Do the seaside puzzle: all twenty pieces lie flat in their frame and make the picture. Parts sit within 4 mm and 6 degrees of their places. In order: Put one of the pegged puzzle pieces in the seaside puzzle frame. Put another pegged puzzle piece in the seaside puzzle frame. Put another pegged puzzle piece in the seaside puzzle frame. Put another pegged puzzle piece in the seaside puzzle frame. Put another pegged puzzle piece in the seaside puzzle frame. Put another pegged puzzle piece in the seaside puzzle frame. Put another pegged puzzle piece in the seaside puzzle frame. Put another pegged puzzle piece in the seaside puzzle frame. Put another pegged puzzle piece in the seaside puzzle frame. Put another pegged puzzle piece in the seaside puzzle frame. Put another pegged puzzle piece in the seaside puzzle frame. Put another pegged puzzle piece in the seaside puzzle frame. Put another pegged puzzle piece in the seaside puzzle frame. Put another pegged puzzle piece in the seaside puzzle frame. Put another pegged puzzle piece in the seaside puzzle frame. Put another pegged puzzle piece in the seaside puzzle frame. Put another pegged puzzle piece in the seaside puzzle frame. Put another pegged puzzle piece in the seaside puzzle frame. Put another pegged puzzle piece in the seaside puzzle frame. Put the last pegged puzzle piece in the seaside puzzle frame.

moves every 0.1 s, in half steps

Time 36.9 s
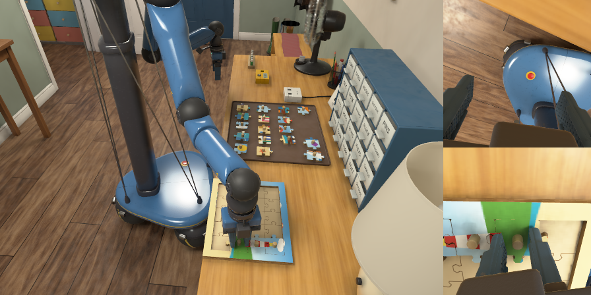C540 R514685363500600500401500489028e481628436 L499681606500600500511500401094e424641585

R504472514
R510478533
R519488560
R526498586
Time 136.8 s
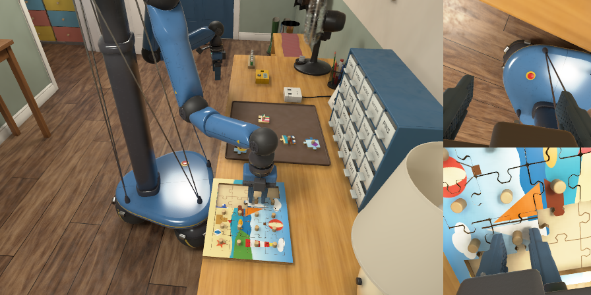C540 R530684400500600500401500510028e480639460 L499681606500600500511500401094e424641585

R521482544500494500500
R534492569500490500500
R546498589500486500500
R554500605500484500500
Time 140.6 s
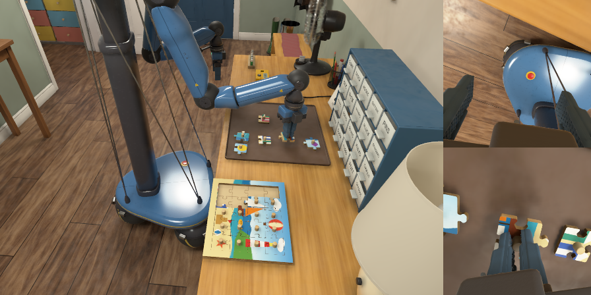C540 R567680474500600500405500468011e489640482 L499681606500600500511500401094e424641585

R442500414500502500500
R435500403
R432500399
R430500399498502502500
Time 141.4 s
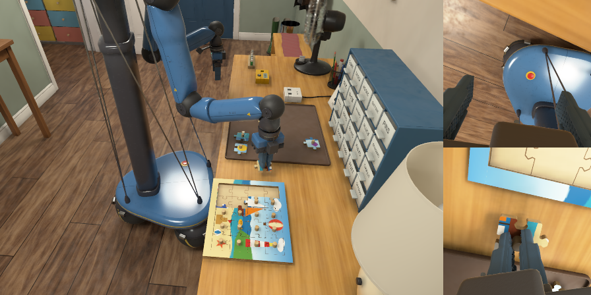C540 R540680434500600500405500469011e474643474 L499681606500600500511500401094e424641585

R432500399
R432500401
R437500404500502502500
R446498418
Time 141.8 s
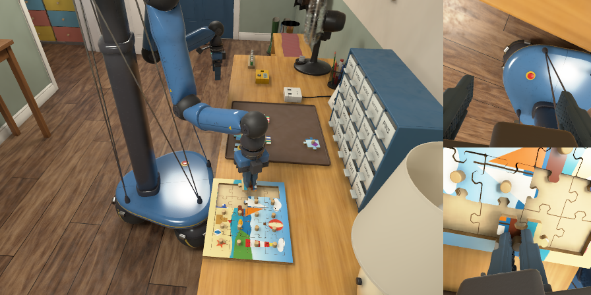C540 R525680412501600500405501470011e473642468 L499681606500600500511500401094e424641585

R459498436
R475500461
R488500481
R495498494498500500500
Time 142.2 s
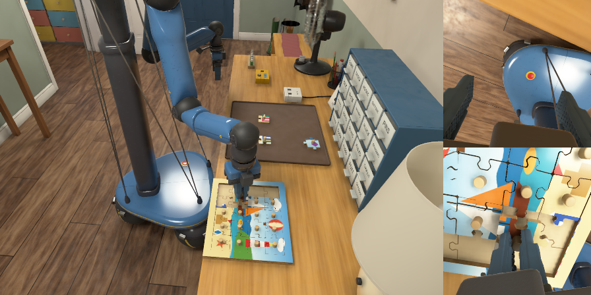C540 R517680400500600501404500471011e473641464 L499681606500600500511500401094e424641585

hold
hold
hold
R500508500
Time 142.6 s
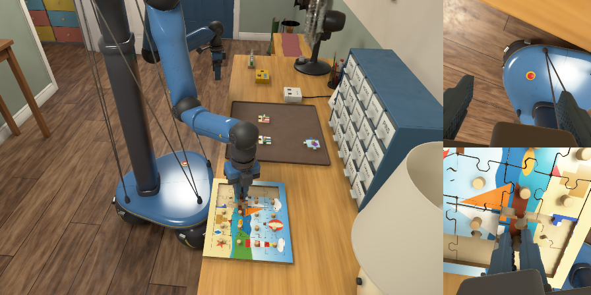C540 R517680400500600500404500471011e473641464 L499681606500600500511500401094e424641585

R500516500
R500520502
R500520500
R500518500
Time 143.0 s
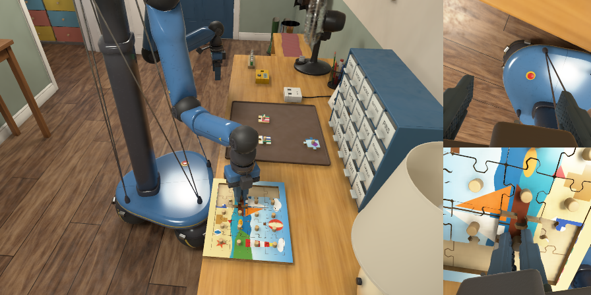C540 R517684400500600500404500471011e473642465 L499681606500600500511500401094e424641585

R500516500
R500512500
R500508500
R500504500
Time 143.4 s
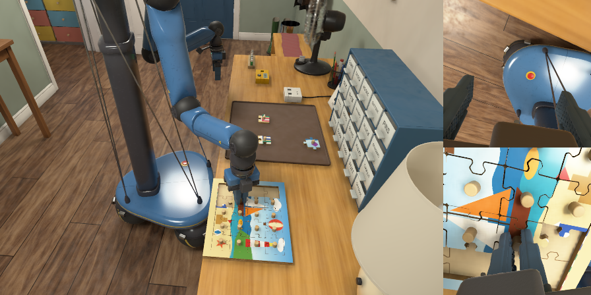C540 R517687400500600500404500471011e473642465 L499681606500600500511500401094e424641585

hold
hold
R500500500500502500517
hold
hold
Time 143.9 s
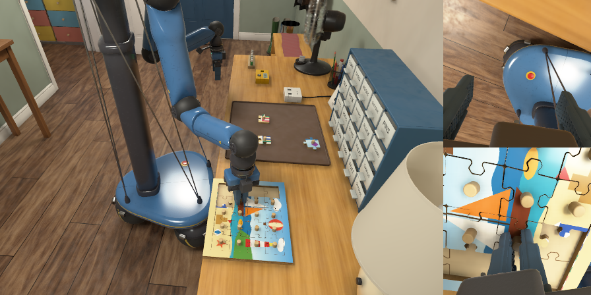C540 R517687400500600500404500472011e473642465 L499681606500600500511500401094e424641585

hold
hold
hold
hold
hold
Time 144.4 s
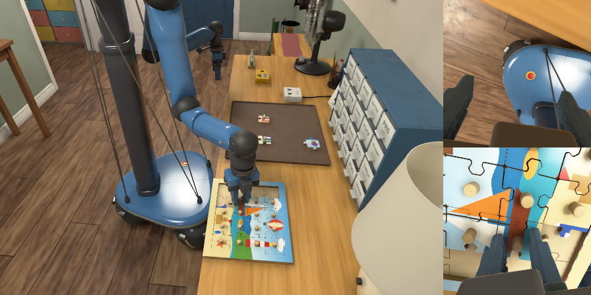C540 R517687400500600500404500472028e473642465 L499681606500600500511500401094e424641585

R500496500
R500488500
R501478506
R504472514
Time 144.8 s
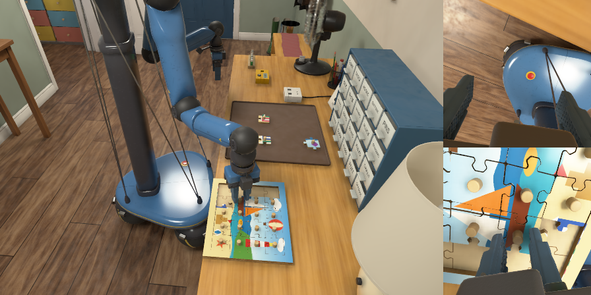C540 R517684401500600500404500472028e473642465 L499681606500600500511500401094e424641585

R512478531500504500500
R520488554500508500500
R529496577500512500500
R537500596502514500500
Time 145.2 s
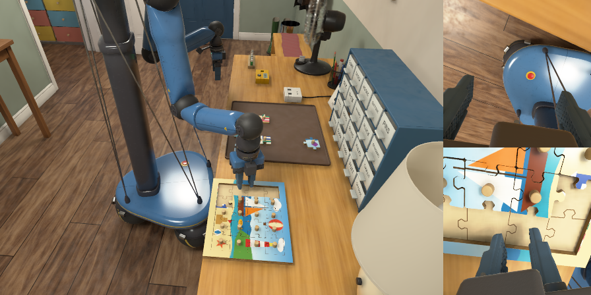C540 R522681415500600500402500479028e471643471 L499681606500600500511500401094e424641585

R540500606502516500500
R541500610500516500500
R541500612500516500500
R541500610502516498500
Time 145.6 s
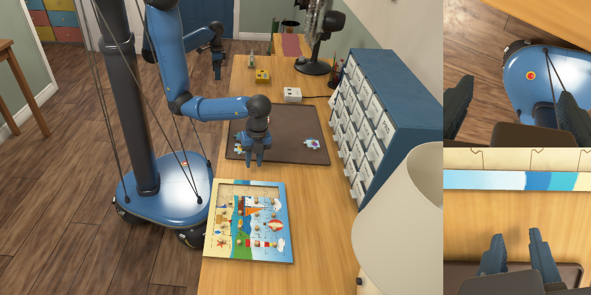C540 R530681436499600499401499489028e467644480 L499681606500600500511500401094e424641585

R543500610502516498500
R543500610502516500500
R541502610502516500500
R540502608502516500500
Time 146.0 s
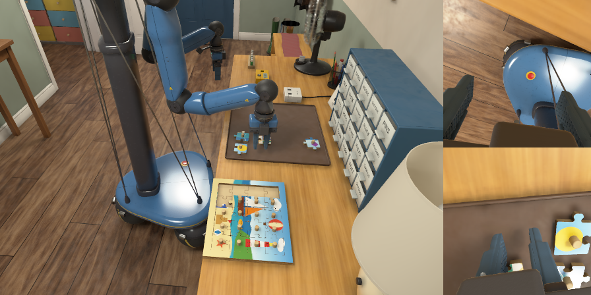C540 R540681463500600499400500503028e466645483 L499681606500600500511500401094e424641585

R537502596502514500500
R531502579502510500500
R522504556502508498500
R511506529
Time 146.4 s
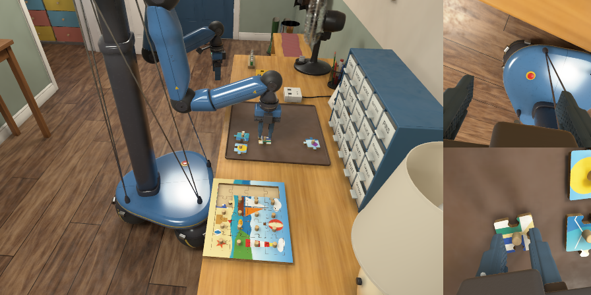C540 R546682478500600499401500510028e469644484 L499681606500600500511500401094e424641585

R505504511502502500500
hold
hold
hold
R500506500
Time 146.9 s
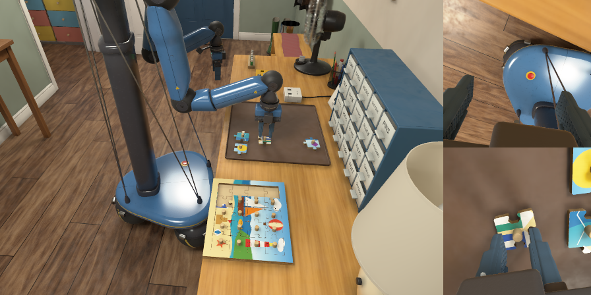C540 R546683479500600500401500511028e469644484 L499681606500600500511500401094e424641585

R500514500
R500518500
R500518500
R500514500
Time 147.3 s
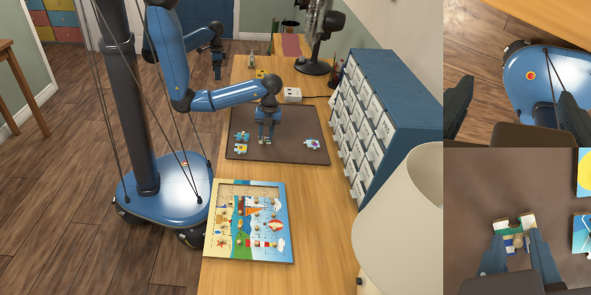C540 R546686479500600500401500511028e468644484 L499681606500600500511500401094e424641585

R500508500500500500472
R500504500
hold
hold
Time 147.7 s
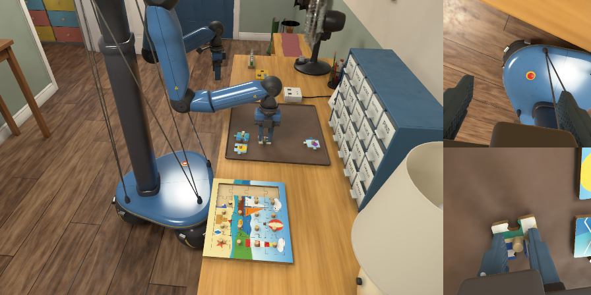C540 R546688479500600500401500511018e468644484 L499681606500600500511500401094e424641585

R500498500
hold
R500498500
R500492500
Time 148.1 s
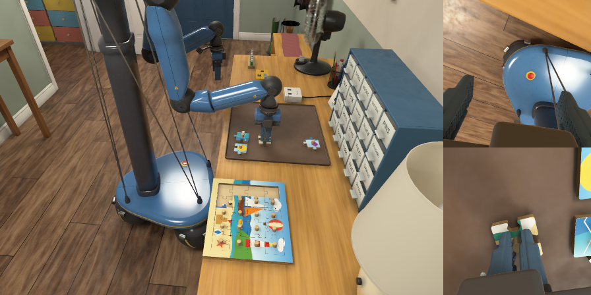C540 R546687479500600500401500511011e468644484 L499681606500600500511500401094e424641585

R500482500
R498470498500498500500
R495462493500492500500
R490472479500476500500
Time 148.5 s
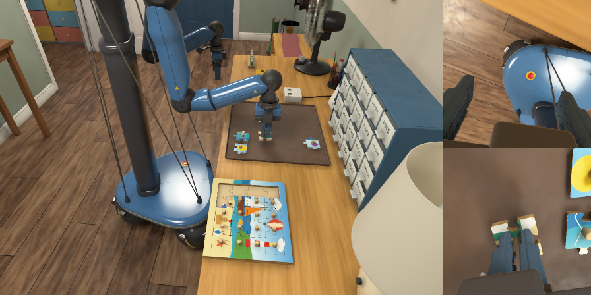C540 R546680478501600500400501505011e469644484 L499681606500600500511500401094e424641585

R482488464500458500500
R470498447500440500500
R464500434498424500500
R461500426498414500500
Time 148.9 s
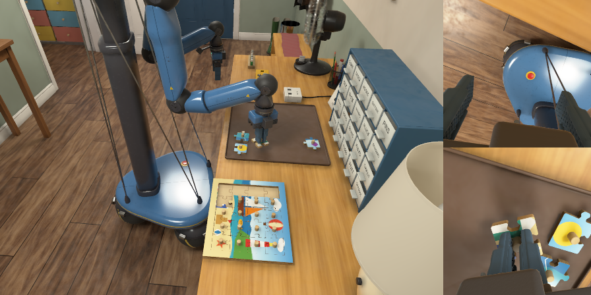C540 R539680465501600500410501457011e465645483 L499681606500600500511500401094e424641585

R459500424498412500500
R459500424498412500500
R457500422498410502500
R457500422498410502500
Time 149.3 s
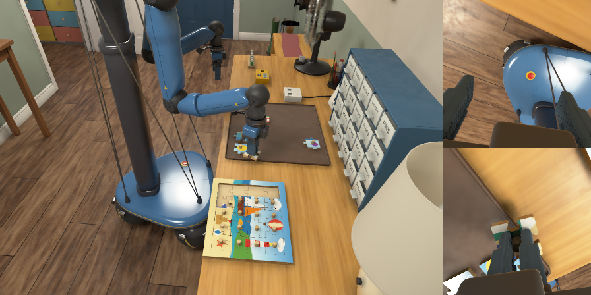C540 R531680451500600501449501414011e462645483 L499681606500600500511500401094e424641585

R459500422498410500500
R459500422498410500500
R459498422498410500500
R459498422498410500500
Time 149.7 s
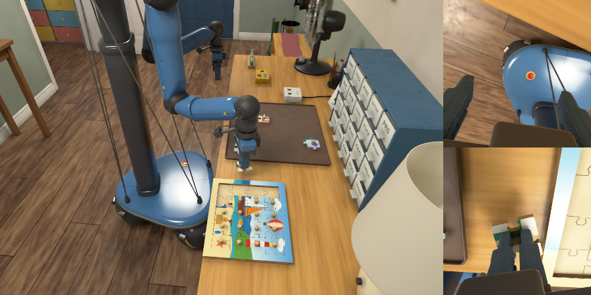C540 R521680432501600501524501403011e463645482 L499681606500600500511500401094e424641585

R459500422498410500500
R459500422498410500500
R459500422498410502500
R461500422498412502500
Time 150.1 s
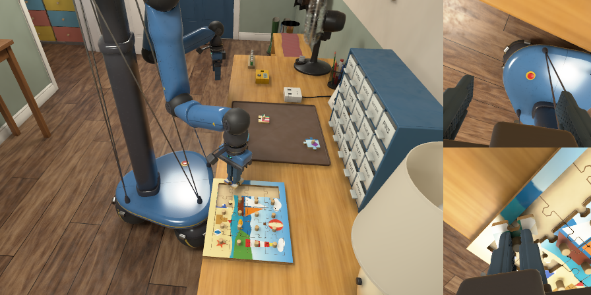C540 R511680415500600501580501440011e466644477 L499681606500600500511500401094e424641585

R463500426498416500500
R469498437498428500500
R475498453498446500500
R485500472498466500500
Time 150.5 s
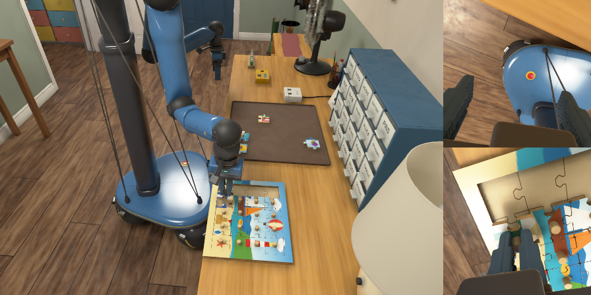C540 R505680402500600500599500484011e468643470 L499681606500600500511500401094e424641585

R492498487498482500500
R498500496
R500500498
hold
hold
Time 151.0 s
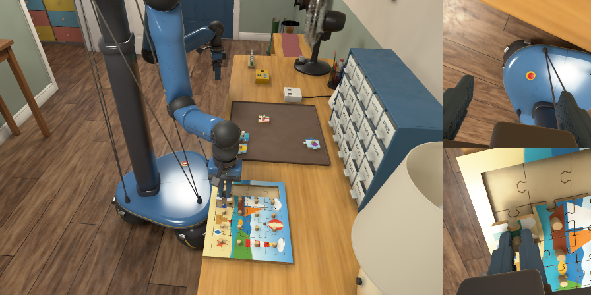C540 R505680401500600500599500489011e468643469 L499681606500600500511500401094e424641585

R500508500
R500516500500498500500
R500520500
R500520500
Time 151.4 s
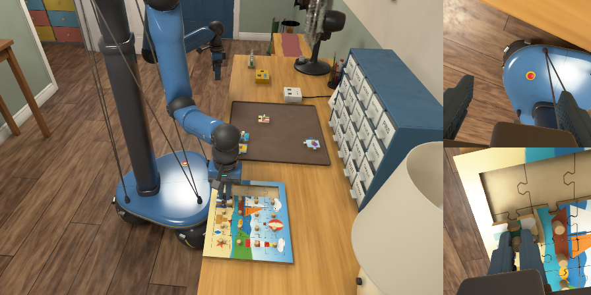C540 R505683401500600500599500489011e468643470 L499681606500600500511500401094e424641585

R500518500
R500514500
R500510500
R500508500
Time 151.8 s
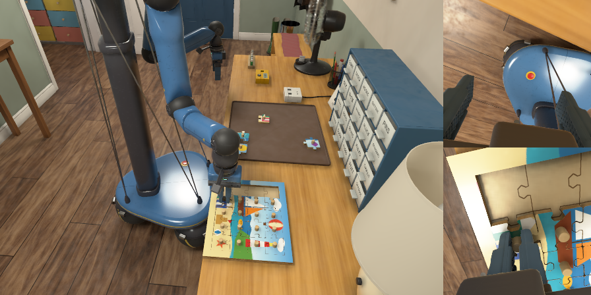C540 R505686401500600500599500489011e467643470 L499681606500600500511500401094e424641585

hold
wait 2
R500500500500500500517
hold
hold
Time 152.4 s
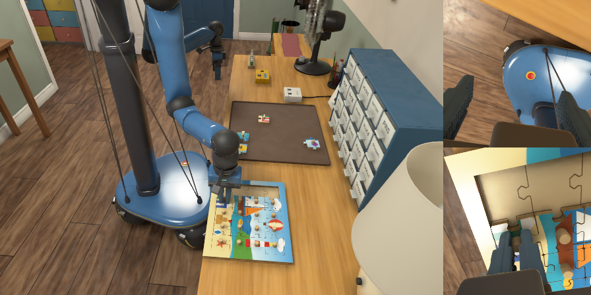C540 R505687401500600500599500489013e467643470 L499681606500600500511500401094e424641585

hold
hold
hold
R500494500
R500488502
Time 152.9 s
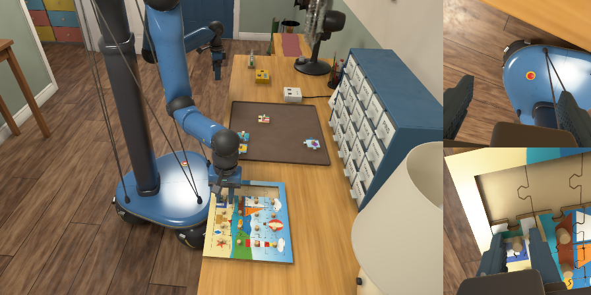C540 R505687401500600500599500489028e467643470 L499681606500600500511500401094e424641585

R501480506500504500500
R506474513500510500500
R514476535500526500500
R525488564502546500500
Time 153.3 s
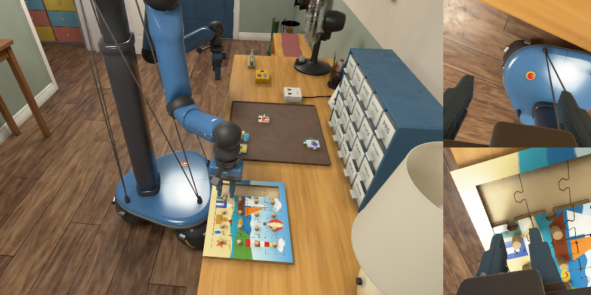C540 R506682405500600499598500479028e467644472 L499681606500600500511500401094e424641585

R532496591502562500500
R536500607500574500500
R535500615500580500500
R531500615500580498500
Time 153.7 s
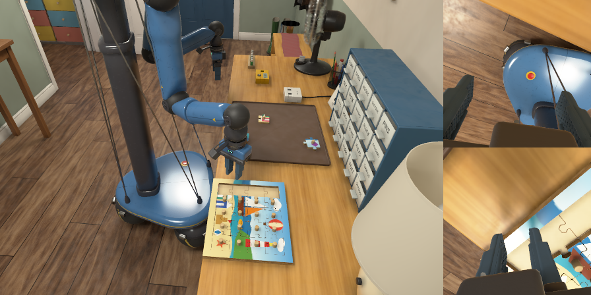C540 R514681427499600499574500432028e461645483 L499681606500600500511500401094e424641585

R529500613502578498500
R525500612502576500500
R522500608502574500500
R517502601502568498500
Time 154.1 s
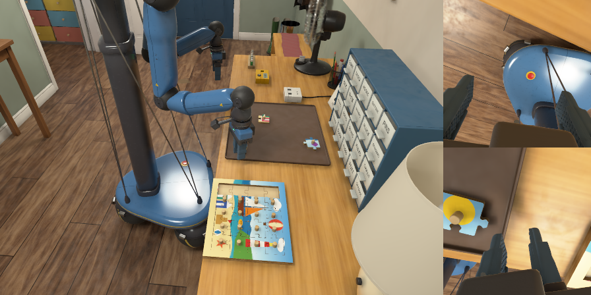C540 R519681452499600499524499403028e452644489 L499681606500600500511500401094e424641585

R512506589502560498500
R510506567502544500500
R506506538502524500500
R504504516502512500500
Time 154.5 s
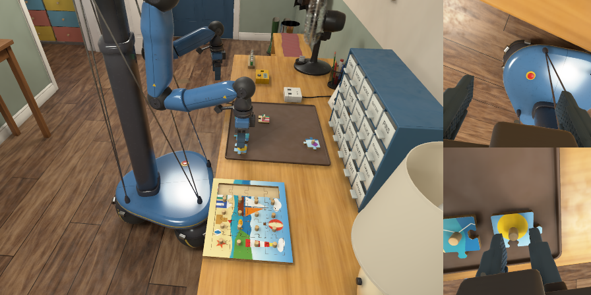C540 R521682466500600499491499400028e447644488 L499681606500600500511500401094e424641585

hold
hold
hold
R500508500
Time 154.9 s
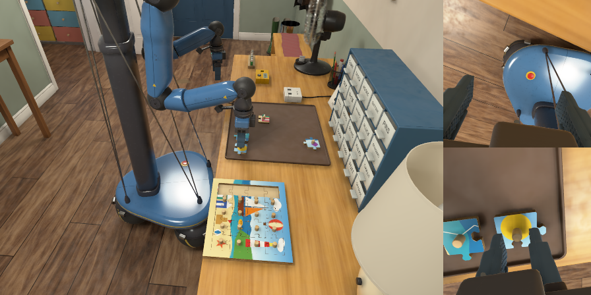C540 R521683467500600500489500401028e447644488 L499681606500600500511500401094e424641585

R500514500
R500518500
R500518500
R500514500
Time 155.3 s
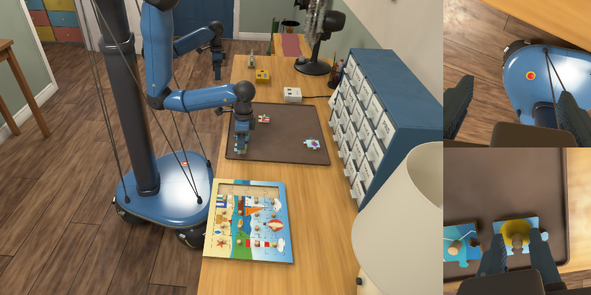C540 R522686467500600500489500401028e446644488 L499681606500600500511500401094e424641585

R500508500500500498472
hold
hold
R500500500
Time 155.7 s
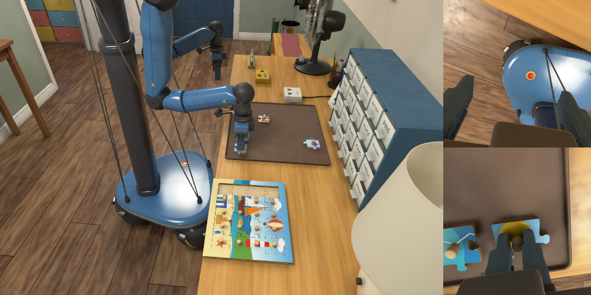C540 R522687467500600500489500401011e446644488 L499681606500600500511500401094e424641585

hold
hold
R500498500
R500492500
R500482500
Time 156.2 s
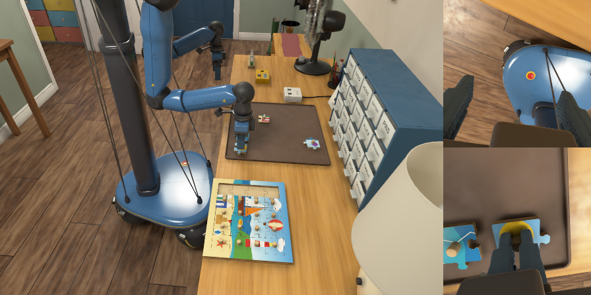C540 R522687467500600500489500401011e446644488 L499681606500600500511500401094e424641585

R502470496
R505464487
R513474468500498502500
R522488443
